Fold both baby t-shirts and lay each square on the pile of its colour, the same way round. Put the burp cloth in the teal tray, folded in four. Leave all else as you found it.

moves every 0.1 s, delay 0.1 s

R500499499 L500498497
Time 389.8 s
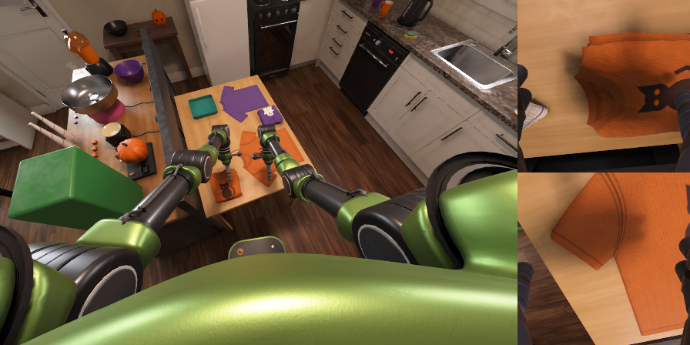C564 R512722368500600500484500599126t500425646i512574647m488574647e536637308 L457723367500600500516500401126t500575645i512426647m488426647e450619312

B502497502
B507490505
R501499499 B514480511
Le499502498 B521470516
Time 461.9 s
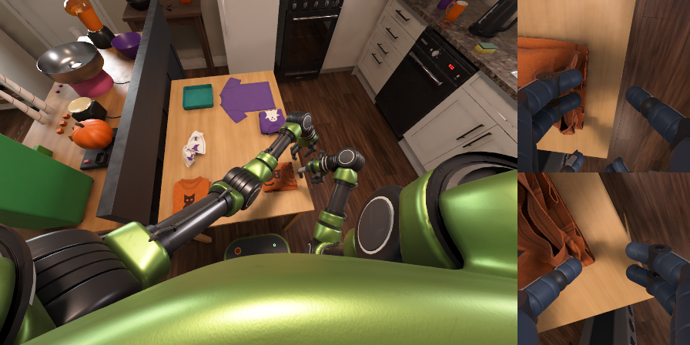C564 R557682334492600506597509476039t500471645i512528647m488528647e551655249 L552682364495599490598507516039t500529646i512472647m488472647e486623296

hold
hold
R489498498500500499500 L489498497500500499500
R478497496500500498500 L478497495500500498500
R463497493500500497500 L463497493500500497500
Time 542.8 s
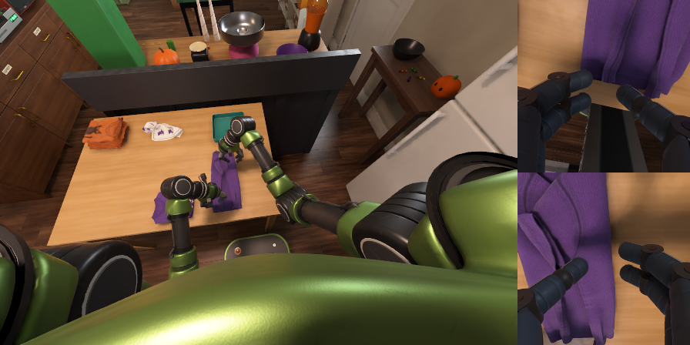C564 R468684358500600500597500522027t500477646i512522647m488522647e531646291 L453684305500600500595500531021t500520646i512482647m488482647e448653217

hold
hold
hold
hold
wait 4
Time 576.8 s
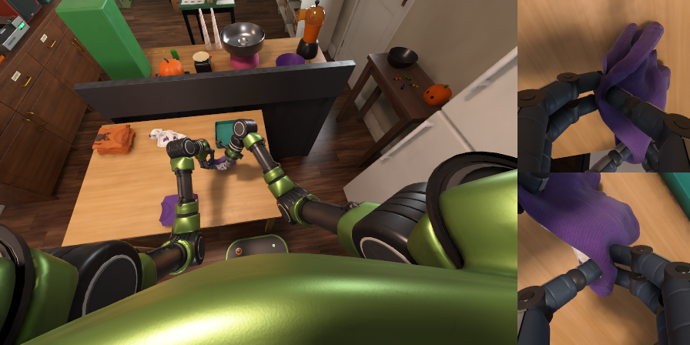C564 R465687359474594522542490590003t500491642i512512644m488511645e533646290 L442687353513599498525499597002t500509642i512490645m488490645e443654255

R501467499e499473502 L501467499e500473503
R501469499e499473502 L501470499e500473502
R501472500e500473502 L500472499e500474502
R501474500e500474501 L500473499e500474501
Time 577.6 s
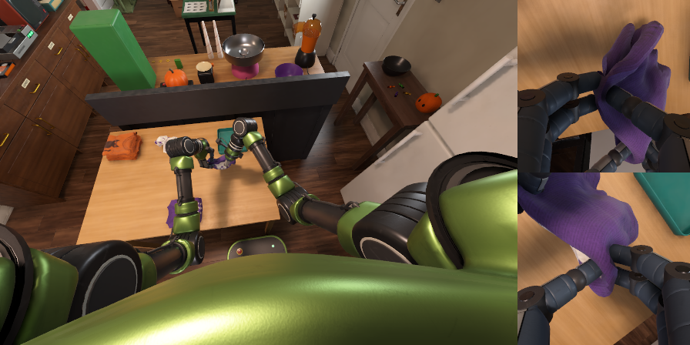C564 R465685359474594522542490590003t500491642i512512644m488511645e533645290 L442685354513599498525499597002t500509642i512490645m488490645e443653255

R501490499
L501496499
hold
L500498499
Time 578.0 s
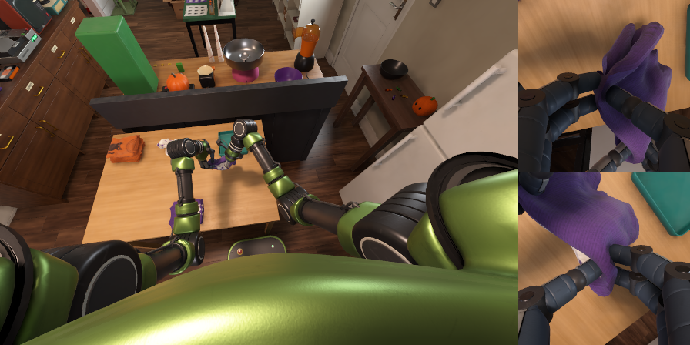C564 R465687359474594522542490590003t500491642i512512644m488511645e533646290 L442687354513599498525499597002t500509642i512490645m488490645e443654255

hold
hold
hold
hold
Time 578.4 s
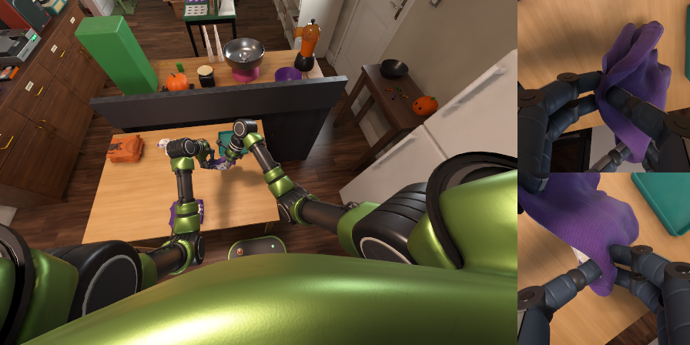C564 R465687359474594522542490590003t500491642i512512644m488511645e533646290 L442687354513599498525499597002t500509642i512490645m488490645e443654255

hold
hold
hold
hold
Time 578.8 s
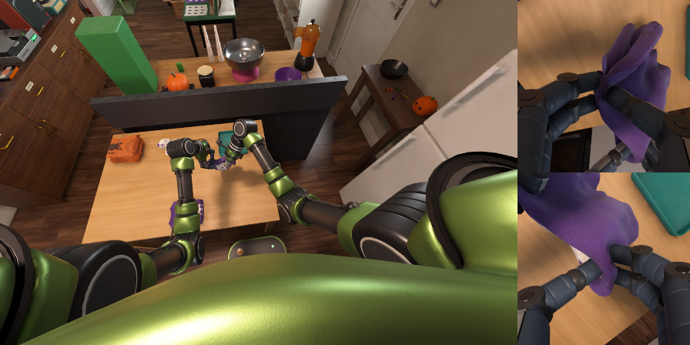C564 R465687359474594522542490590003t500491642i512512644m488511645e533646290 L442687354513599498525499597002t500509642i512490645m488490645e443654255

hold
hold
hold
hold
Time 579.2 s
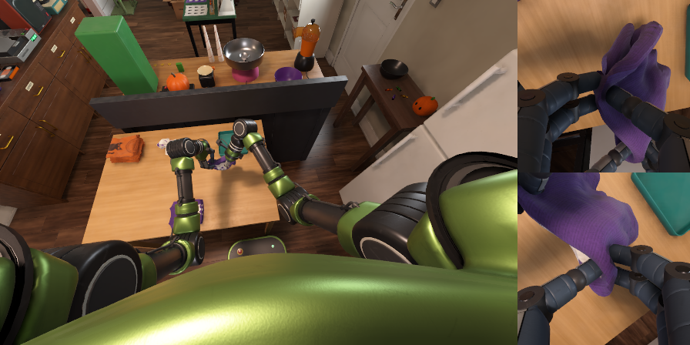C564 R465687359474594522542490590003t500491642i512512644m488511645e533646290 L442687354513599498525499597002t500509642i512490645m488490645e443654255

hold
hold
hold
hold
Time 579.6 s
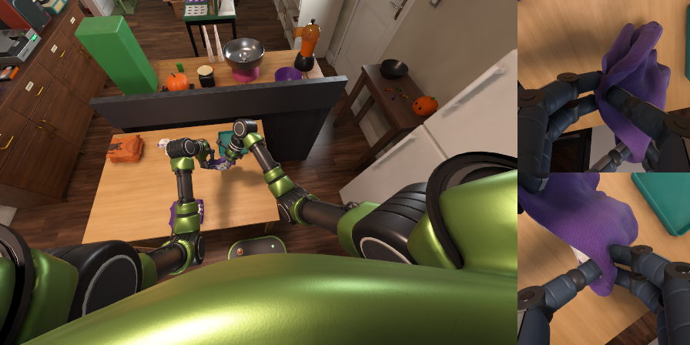C564 R465687359474594522542490590003t500491642i512512644m488511645e533646290 L442687354513599498525499597002t500509642i512490645m488490645e443654255

hold
hold
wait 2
R501499496500503502500 L500499499501503500500
R502498493499508503500 L500499499501507500500
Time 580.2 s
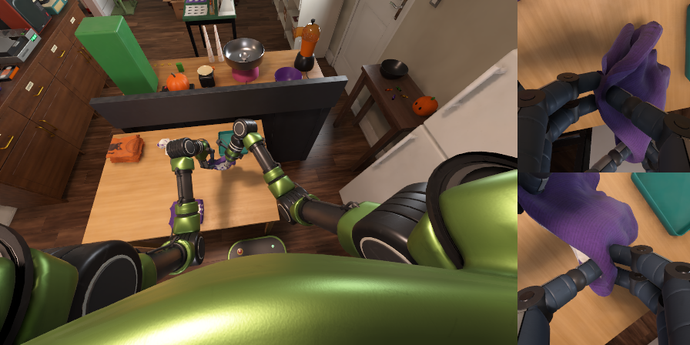C564 R465687359474594522542490590003t500491642i512512644m488511645e533646290 L442687354513599498525499597002t500509642i512490645m488490645e443654255

R502498488499513505500 L500498498501511500500
R502497485498516506500 L500497498501514500500
R502498481497518506500 L500497498501516501500i500518491
R502497479497519506500 L500497498502517501500
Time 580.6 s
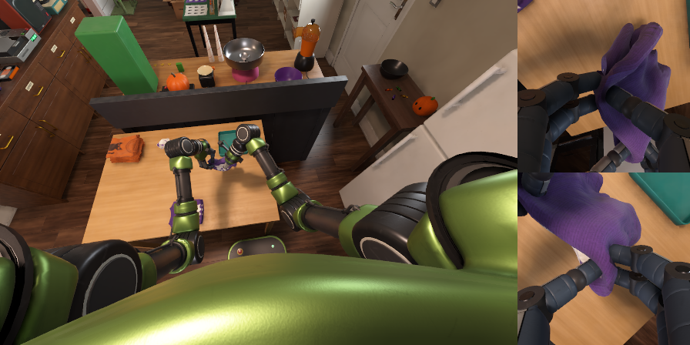C564 R465686355472593525556495583003t500491642i512512644m488511645e536649285 L442686353513599497538498593002t500509642i512490645m488490645e442654256

R502497478496519506500 L500497497501518500500
R502497476496519506500 L500498497501518500500
R501497475495519506500m500481491 L501498496501518500500
R500498473495519506500t500521488 L501498495501518500500
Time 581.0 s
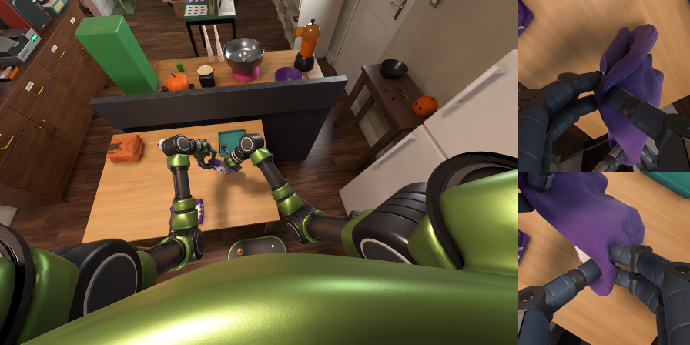C564 R466686348472592527574503568002t500492642i512512644m488511645e541652276 L442686353511599496556497583002t500509642i512490645m488490645e442653258

R499497470494519505500 L503497492501518501500
R498497467494520504500 L505496489501518501500
R496497464494520502500 L507496485501518501500
R495497462494520501500 L509497482501518501500
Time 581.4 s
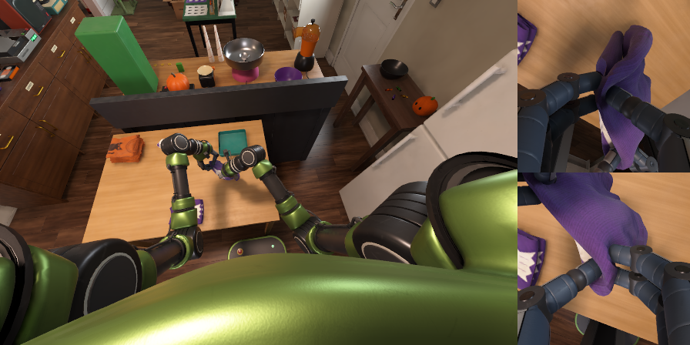C564 R465685337474593527588512545002t500492642i512511644m488511645e548655264 L444685349509599495575496566002t500509642i512490645m488490645e441653259

R494498460494519500500 L510497479501518501500
R493498460494519500500 L511498478501519501500
R492499460495519500500 L511498477500519501500
R492498462495520501500 L511499477500519502500
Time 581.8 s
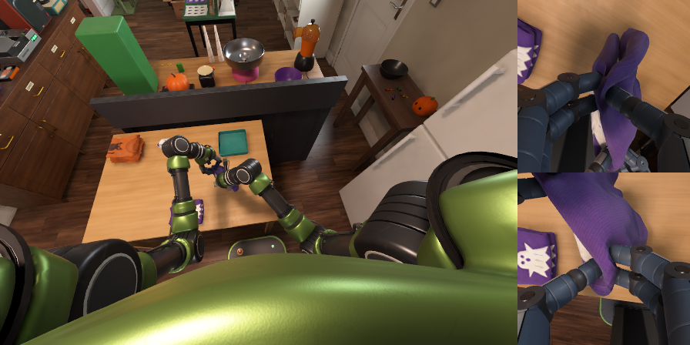C564 R462684324480595525596514523002t500492642i512511644m488511645e553655257 L447684342507600494588497548001t500509642i512490645m488490645e442654256

R492499463495520501500 L512499477499519502500
R491499463495520500500 L513499475499519502500
R490499465496519500500 L514499475499518501500
R491500468496517500500 L513499475499516501500
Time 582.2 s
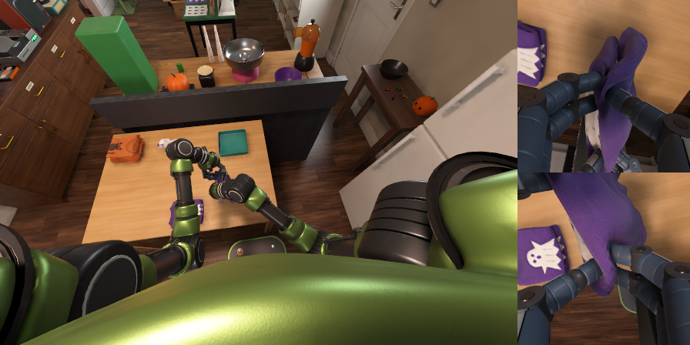C564 R460684313485596524599515501002t500492641i512512644m488511645e556655255 L451684335504600493596499530001t500509642i512490645m488490645e443654253

R492500474497514500500 L511499479499513501500
R494499480498511500500 L509499484499510501500
R496499488 L506499491
L503500496500503500500
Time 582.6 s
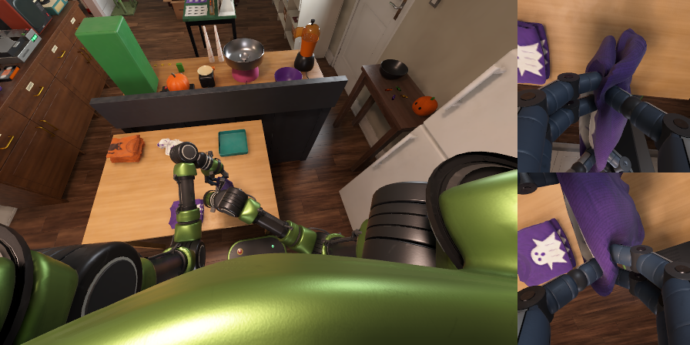C564 R457684305489597523598515484002t500492641i512512644m488511645e557655255 L454684329501600491599500515001t500509642i512490645m488490645e444655249

Li500518491
hold
L501499499
hold
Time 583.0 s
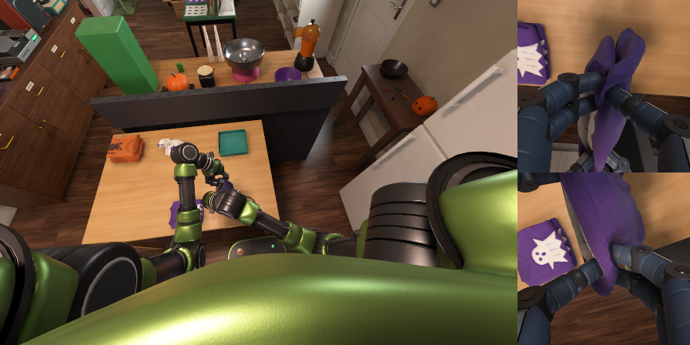C564 R457684304489597523597515483002t500492641i512512644m488511645e557655255 L454684328501600491599500513001t500509642i512490645m488490645e444655249

hold
hold
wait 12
B500502500
B500508500
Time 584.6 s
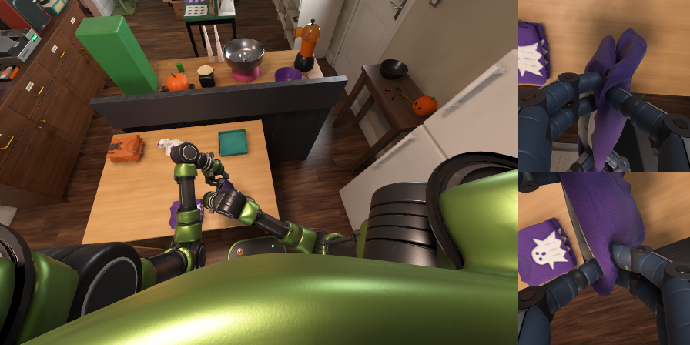C564 R457684304489597523597515483002t500492641i512512644m488511645e557655255 L454684328501600491599500513001t500509642i512490645m488490645e444655249

B500518500
R498500498500500499500 B499528500
R496500498 B499536500
B499544500
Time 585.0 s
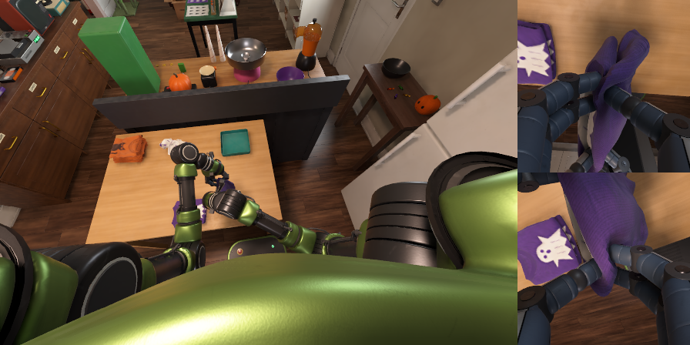C564 R456684303489597523597515483002t500492641i512512644m488511645e552655254 L453684328501600491599500513001t500509642i512490645m488490645e440655248

B499551500
B499556500
B499560500
B499563500
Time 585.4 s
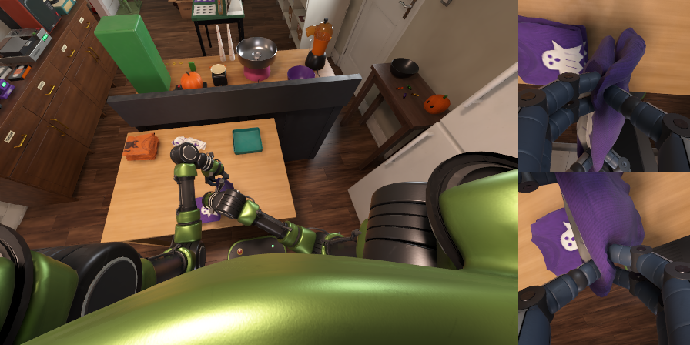C564 R457684304490597523597514483002t500492641i512512644m488511645e553655255 L454684328501600491599500513001t500509642i512490645m488490645e441655248

B498565500
B498565500
B499564500
B499561500
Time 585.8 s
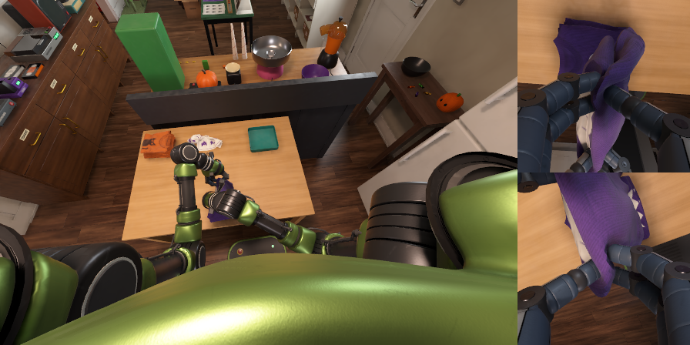C564 R457684304490597523597514483002t500492641i512512644m488511645e557655255 L454684328501600491599500513001t500509642i512490645m488490645e444655249

B499557499
B499551499
B499545500
B499537500
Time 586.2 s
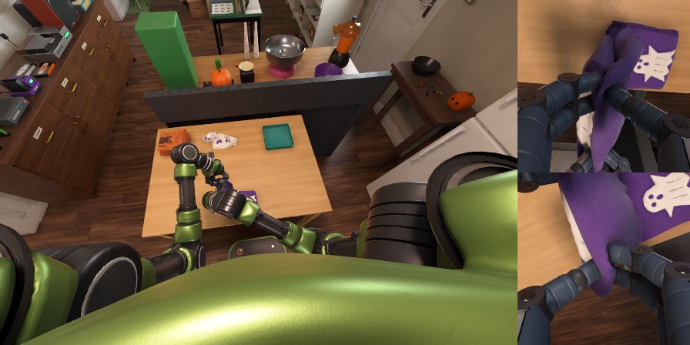C564 R458684304490597523597514483002t500492641i512512644m488511645e556655255 L455684328502600491599500513001t500509642i512490645m488490645e443655249

B499529500
B500520500
B500511500
hold
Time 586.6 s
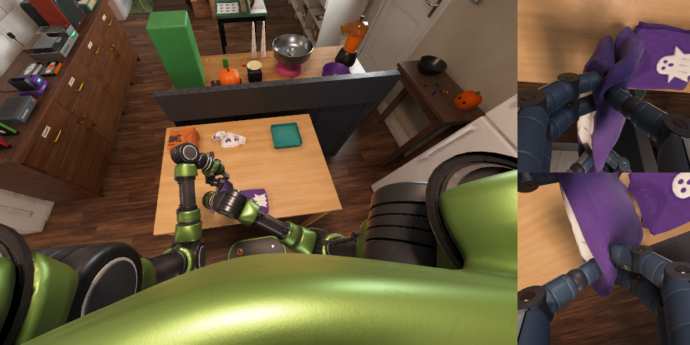C564 R458684304490597523597514483002t500492641i512512644m488511645e558655255 L455684328502600492599500513001t500509642i512490645m488490645e446655249

hold
hold
hold
hold
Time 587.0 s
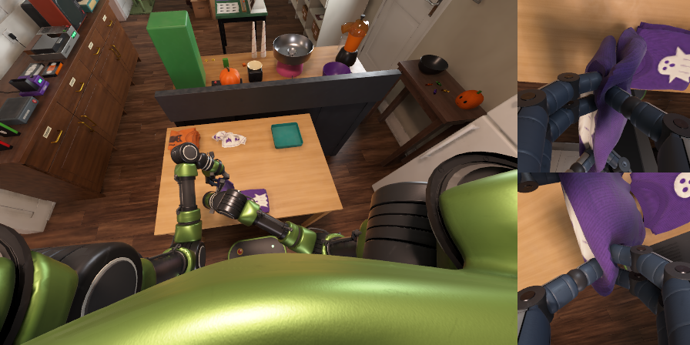C564 R457684304490597523597515483002t500492641i512512644m488511645e556655255 L454684328501600491599500513001t500509642i512490645m488490645e444655249

hold
hold
hold
hold
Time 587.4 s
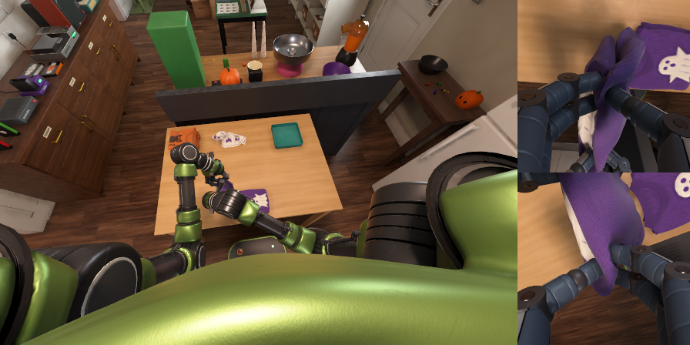C564 R457684304490597523597514483002t500492641i512512644m488511645e557655255 L454684328501600491599500513001t500509642i512490645m488490645e445655249

hold
L501499499
hold
hold
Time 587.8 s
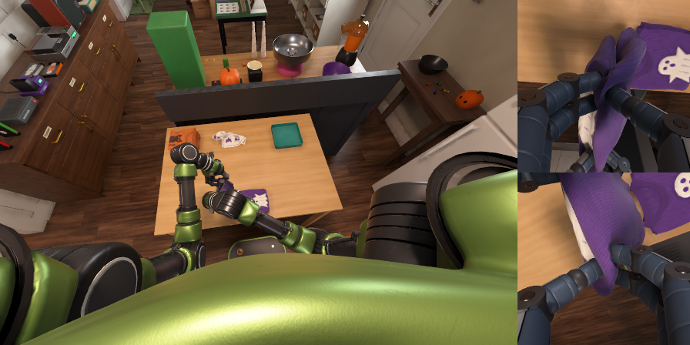C564 R457684304490597523597514483002t500492641i512512644m488511645e556655255 L454684328501600491599500513001t500509642i512490645m488490645e444655249

hold
hold
hold
hold
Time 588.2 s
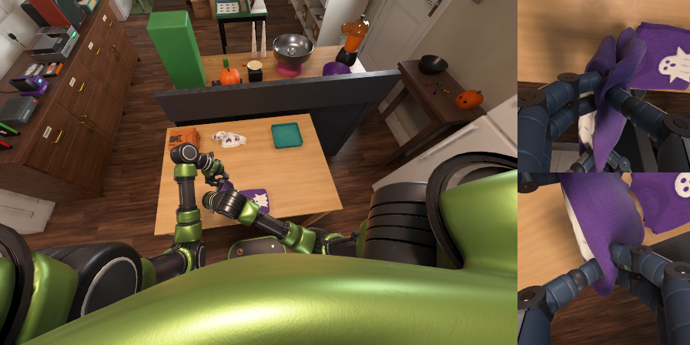C564 R457684304490597523597514483002t500492641i512512644m488511645e557655255 L454684328501600491599500513001t500509642i512490645m488490645e444655249

hold
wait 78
R499505499 L499505499500500500500
R497512499499500500500 L497511499
R496521499 L496520499500501500500
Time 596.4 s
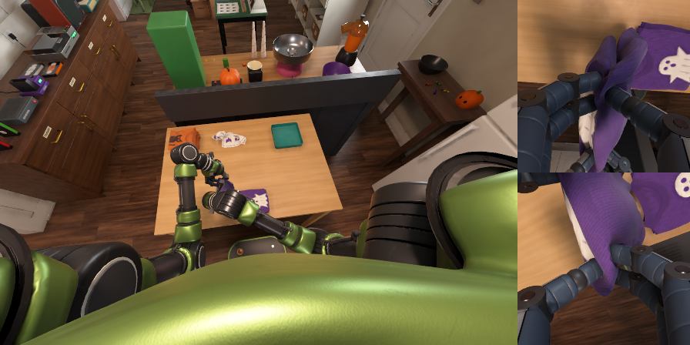C564 R457685304490597523597514483002t500492641i512512644m488511645e556655255 L454685328501600491599500513001t500509642i512490645m488490645e444655249

R497526499499500499500 L498526500
R504528499 L505528501500501500500
R513526500 L513526502499502500500
R522521501499499500500 L521519503
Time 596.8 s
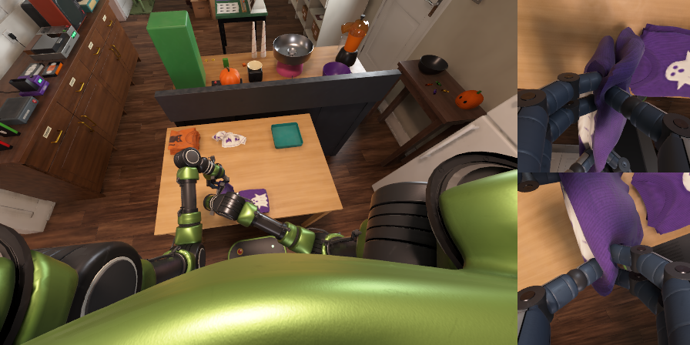C564 R456694304491597522598513482002t500492641i512512644m488511645e557655255 L454694328501600491599500512001t500509642i512490645m488490645e444655247

R528514502 L528513503499502500500
R532509503 L531507503500502500500
R533505503499500500500 L533504503500502500500
R533503503 L533502504500502500500
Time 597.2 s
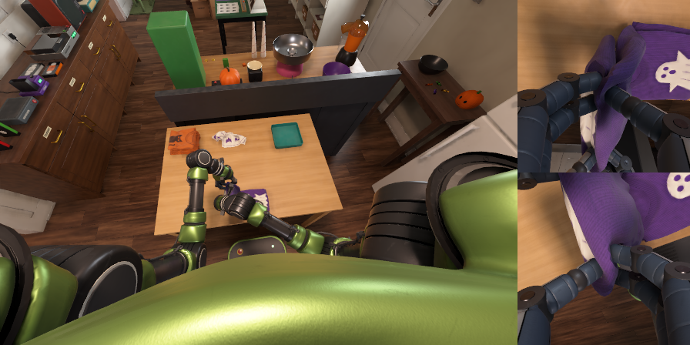C564 R467699305490597521598513483002t500492641i512512644m488510645e565654250 L464699330501599489600500509001t500508642i512490645m488490645e445655248

R533503503 L533502504500502501500
R532505503 L532504504
R532507503 L532506504500502501500
R531510503 L531509504
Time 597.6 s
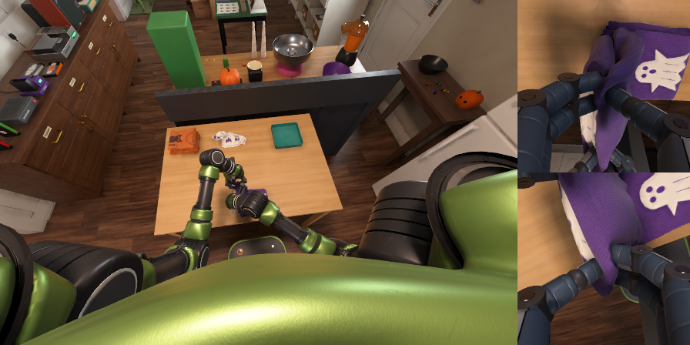C564 R478700307490598520598513482002t500492641i512512644m488510645e572653244 L475701331499599489600502506001t500508642i512490645m488490645e447654251

R531513503 L530511504499501500500
R530515503 L528514504499501500500
R529517503 L528516504
R527519503 L526518503500501501500
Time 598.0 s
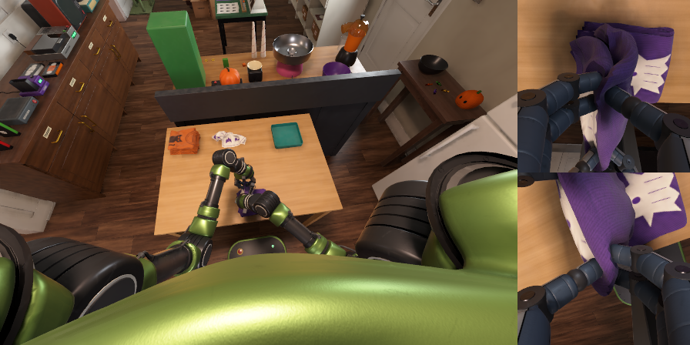C564 R487705308490598520598513482002t500492641i512512644m488510645e575651239 L484705333498599488600502505001t500508642i512490645m488490645e448654254

R526521502499500500500 L525519503
R524522502 L524520503500501501500
R523523502498499500500 L523522503
R523524502499499499500 L522523503500501500500
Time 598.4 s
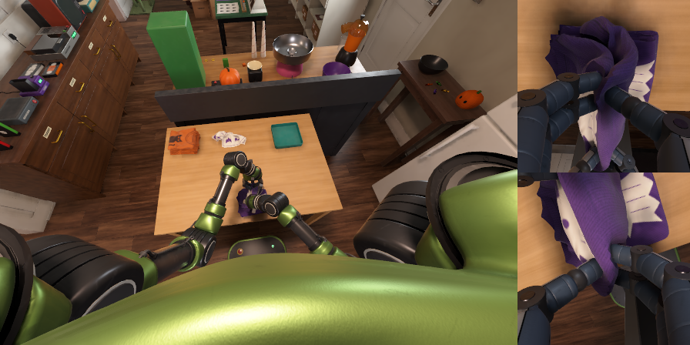C564 R496713310490598519598513482002t500492641i512512644m488511645e575649232 L494713334497599487600504504001t500508642i512490645m488490645e451653259

R522525502 L521524503500501500500t500480489
R520526501 L519525502500502501500
R519527501 L518525502
R517526501500500500500 L516525501
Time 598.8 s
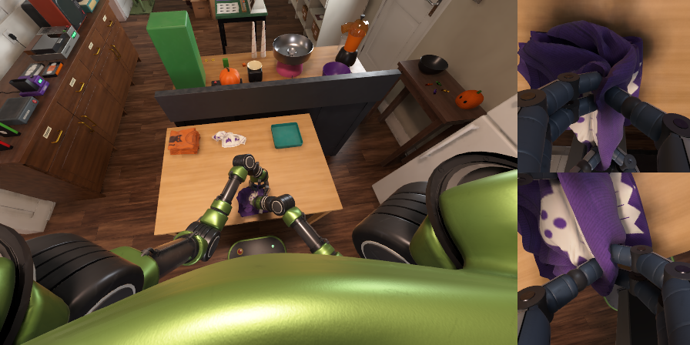C564 R503720311491598518598513483002t500492641i512512644m488511645e574649229 L500721335496599487600505502001t500508642i512490645m488490645e454652262

R516525501 L515523502501501500500
R512520500 L511519501
R508516499 L508514501
L504508499500500500500
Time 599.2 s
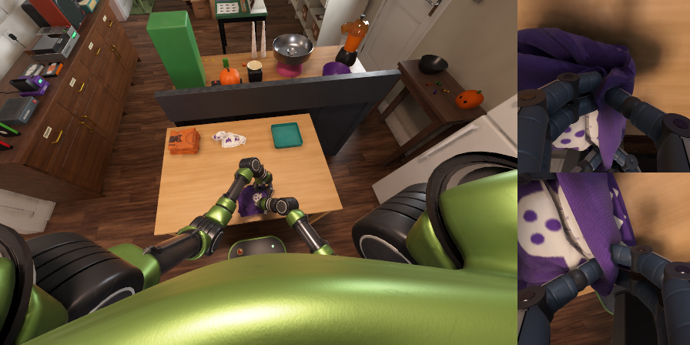C564 R508728312491598518598513482002t500492641i512512644m488511645e571649227 L505728336495599487600505501001t500508642i512490645m488490645e457650266

R502505499 L501505499
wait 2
R501502498
hold
R500501498 L499501499
R497496498 L496496499
